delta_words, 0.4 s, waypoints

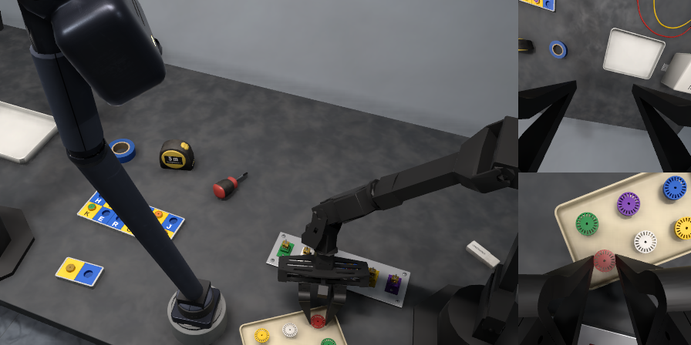R 99 866 484, -5 92 -39, -100 -3 6, 25. L -484 592 974, -1 100 -3, -98 0 21, 66. Camera 1686, 0 72 69, 100 0 0

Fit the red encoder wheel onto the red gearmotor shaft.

R right 9 up 23 away 2 ccw 1 tipright 1 close 5 L right 0
